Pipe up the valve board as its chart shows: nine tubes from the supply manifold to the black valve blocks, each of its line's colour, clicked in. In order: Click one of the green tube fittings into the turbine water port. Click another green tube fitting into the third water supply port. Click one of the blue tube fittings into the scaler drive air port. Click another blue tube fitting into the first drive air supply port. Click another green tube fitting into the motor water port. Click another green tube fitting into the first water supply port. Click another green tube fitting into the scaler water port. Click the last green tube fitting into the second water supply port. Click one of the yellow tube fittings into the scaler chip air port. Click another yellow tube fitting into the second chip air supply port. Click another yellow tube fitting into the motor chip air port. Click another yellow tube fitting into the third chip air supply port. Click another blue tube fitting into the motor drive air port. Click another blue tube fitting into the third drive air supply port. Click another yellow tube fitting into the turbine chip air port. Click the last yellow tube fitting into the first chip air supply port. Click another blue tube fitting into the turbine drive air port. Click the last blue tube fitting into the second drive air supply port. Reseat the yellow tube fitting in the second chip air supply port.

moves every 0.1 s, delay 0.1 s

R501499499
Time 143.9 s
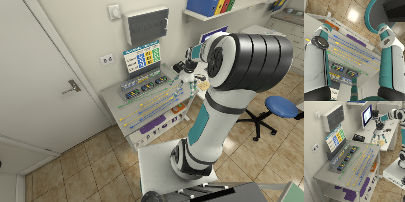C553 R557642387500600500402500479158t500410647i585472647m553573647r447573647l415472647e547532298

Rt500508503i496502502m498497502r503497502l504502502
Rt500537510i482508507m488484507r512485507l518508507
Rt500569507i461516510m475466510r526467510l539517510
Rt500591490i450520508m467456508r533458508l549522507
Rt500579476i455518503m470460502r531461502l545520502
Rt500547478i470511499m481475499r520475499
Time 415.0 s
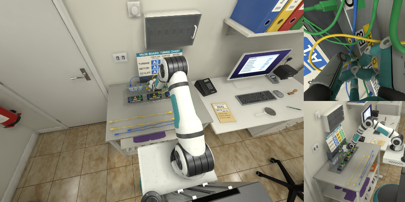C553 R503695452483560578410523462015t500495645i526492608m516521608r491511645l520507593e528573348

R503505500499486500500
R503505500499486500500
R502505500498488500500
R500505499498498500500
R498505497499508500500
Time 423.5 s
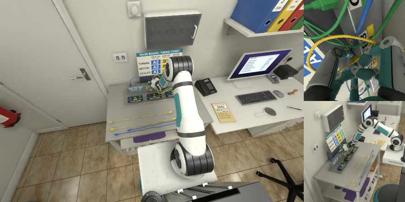C554 R504695453470560574414516452027t500482646i526492608m516521608r488517647l520507593e532573349

R503493493500500499500
R506486486499499497500
R508481479497496494500
R510480474495494490500
R509484478496494490500
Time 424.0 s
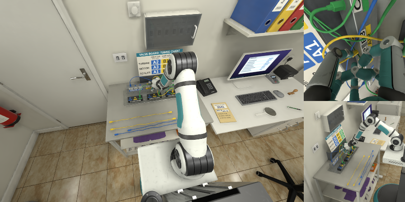C554 R507689446472564571417521449027t500483646i526492608m516521608r488517647l520507593e533567345

R504493489498496494500
hold
hold
hold
hold
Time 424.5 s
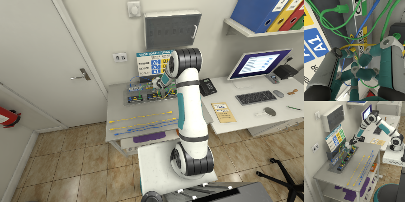C554 R508687442474568568421526444027t500483646i526492608m516521608r488517647l520507593e534561340

R504494490498498496500
R507490481496495491500
R508490475495492488500
R508493474495491486500
R508495475494491485500
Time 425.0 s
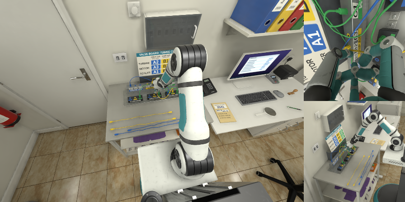C553 R511683434478575562431533436027t500483646i526492608m516521608r488517647l520507593e534555336

R508498476494491486500
R507500477494491486500
R506502477494491485500
R505503478494491485500
R504503483495492489500
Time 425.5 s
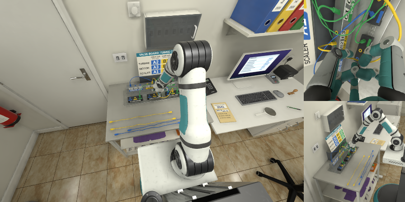C553 R515683421491586551454542421027t500483646i526492608m516521608r488517647l520507593e533549329

R503502491498496495500
hold
hold
R501499499
R501499498500499499500
R502501494498497496500
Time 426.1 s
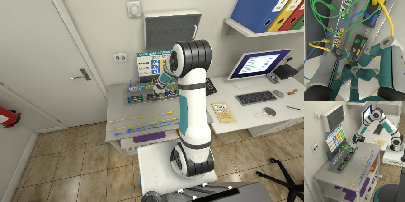C553 R516684418495588548462543418027t500483646i526492608m516521608r488517647l520507593e532548327

R503502490497495493500
R503503488497495491500
R503503487496494491500
R504504485495492489500
R505505483495491487500
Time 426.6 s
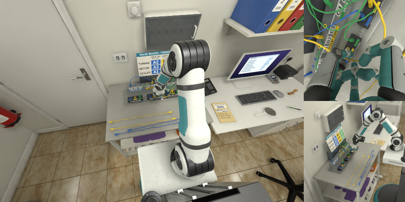C553 R518686412504591542477542412027t500483646i526492608m516521608r488517647l520507593e530547326

R505505482494490486500
R504505482494490486500
R504506482494490486500
R505506482494491486500
R505506482494491486500
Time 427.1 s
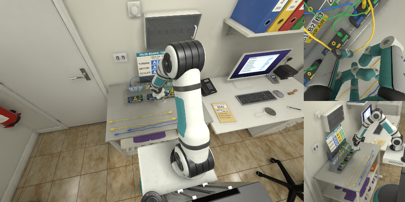C553 R520689403519591536503536407027t500483646i526492608m516521608r488517647l520507593e526548326

R504506482493490486500
R504506482493490486500
R505507482494490487500
R506508482493490487500
R505508482493491486500
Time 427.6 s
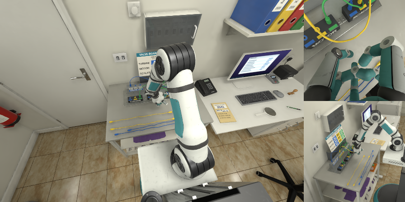C553 R523693393539587530531519407027t500483646i526492608m516521608r488517647l520507593e519551327

R505508483493491486500
R506510483493491486500
R508511483492491487500
R509513484492491487500
R510516485492492486500
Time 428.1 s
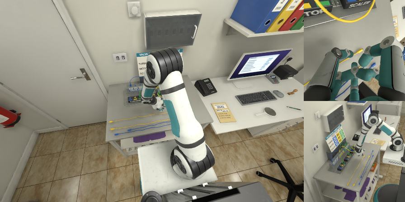C553 R526698384554579527547498412027t500483646i526492608m516521608r488517647l520507593e513556330

R511518488493494487500
R511517493495497492500
R510513498497500496500
R507506500
R503501499
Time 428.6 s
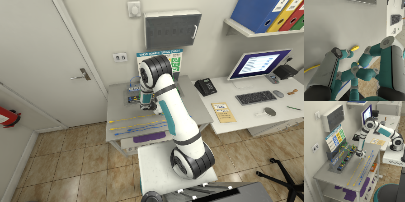C553 R532707380567571524552478418027t500483646i526492608m516521608r488517647l520507593e507567336

hold
hold
R509507502
R517514505500501500500
R520515506
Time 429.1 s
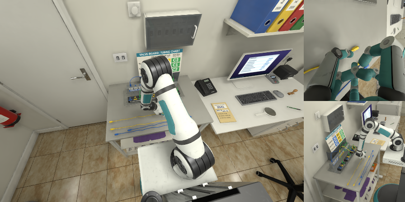C553 R534709380567571524552478418027t500483646i526492608m516521608r488517647l520507593e508568337

R518514505500501501500
R515511503
R512508502
R508505502
R506504501
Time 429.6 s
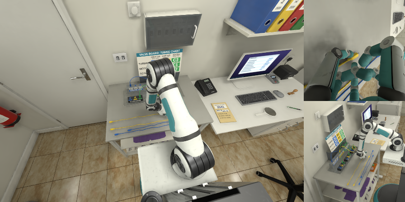C553 R543716383567571522551478417027t500483646i526492608m516521608r488517647l520507593e512574344

hold
hold
Rr500499500
hold
Rt500511499r505493500
Rt500514498r508489495
